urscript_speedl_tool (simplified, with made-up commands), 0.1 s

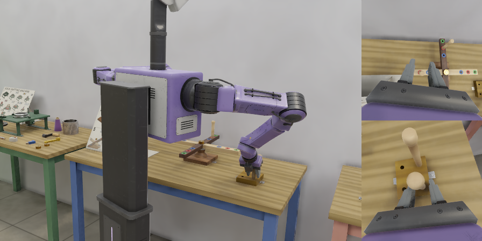R 361 582 1498, 29 81 51, 87 0 -50, 37. L -9 310 1936, 36 82 45, 78 0 -62, 36. Base. Camera 636, 1 22 98, 100 -3 0

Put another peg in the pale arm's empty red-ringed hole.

right: speedl(in_tool([0.000, 0.000, 0.000, 0.00, 0.00, 0.00]), a=5)
right: rq_move(255)
left: speedl(in_tool([0.000, 0.000, 0.000, 0.00, 0.00, 0.00]), a=5)
left: rq_move(159)
set_base([0.000, 0.000, 0.00])
